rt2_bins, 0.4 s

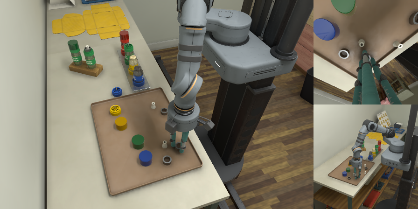R 351 255 27, 0 -1 -100, 1 -100 1, 30. Base. Camera 588 718 766, -21 -67 -71, -95 31 0

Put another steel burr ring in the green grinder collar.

0 128 122 146 128 128 128 254 128 128 128
